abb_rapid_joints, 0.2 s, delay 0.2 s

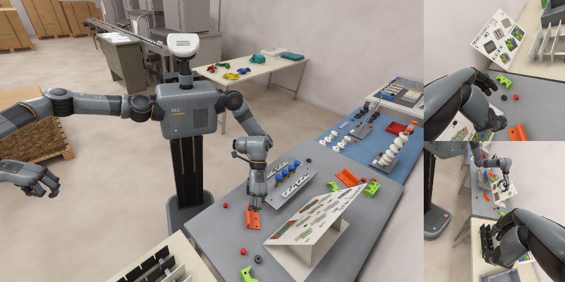R joints 62 106 -66 66 -36 99 81, 447 -501 411, 0 1 -100, 17 98 1, 33, tips 17 22 124, 26 71 125, 6 71 124, -13 40 67. L joints 20 37 -21 130 31 -94 35, 522 158 240, -3 -4 -100, -98 21 2, 57, tips 16 -10 123, 27 -83 125, 6 -83 124, -13 -40 67. Torso joints 731. Base. Camera 938 -133 898, -76 23 -61, 27 96 2
T_ROB_R: MoveAbsJ [62.0,105.8,-66.4,66.4,-35.9,99.4,81.2], vmax, fine, tool0;
T_ROB_R: g_MoveTo 32.6;
T_ROB_R: Set_thumb [17.2,22.4,123.6];
T_ROB_R: Set_index [25.8,71.5,124.5];
T_ROB_R: Set_middle [5.6,71.4,124.2];
T_ROB_R: Set_ring [-13.1,40.4,66.8];
T_ROB_L: MoveAbsJ [19.7,36.6,-20.7,130.4,30.8,-94.1,35.0], vmax, fine, tool0;
T_ROB_L: g_MoveTo 56.5;
T_ROB_L: Set_thumb [16.5,-10.3,123.2];
T_ROB_L: Set_index [26.9,-83.3,124.7];
T_ROB_L: Set_middle [5.6,-83.2,124.2];
T_ROB_L: Set_ring [-13.1,-40.0,66.7];
Set_torso [730.7];
Set_base [0.0,0.0,0.0];

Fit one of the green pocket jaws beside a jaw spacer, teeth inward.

T_ROB_R: MoveAbsJ [62.1,105.8,-66.4,66.4,-36.0,99.4,81.3], vmax, fine, tool0;
T_ROB_R: g_MoveTo 32.5;
T_ROB_R: Set_thumb [17.1,22.0,123.6];
T_ROB_R: Set_index [25.4,71.9,124.5];
T_ROB_R: Set_middle [5.6,71.5,124.2];
T_ROB_R: Set_ring [-13.2,40.4,66.9];
T_ROB_L: MoveAbsJ [10.7,39.9,-6.9,132.4,31.5,-97.3,38.7], vmax, fine, tool0;
T_ROB_L: g_MoveTo 56.4;
T_ROB_L: Set_thumb [16.6,-10.3,123.3];
T_ROB_L: Set_index [26.8,-83.5,124.7];
T_ROB_L: Set_middle [5.6,-83.3,124.2];
T_ROB_L: Set_ring [-13.3,-39.9,66.0];
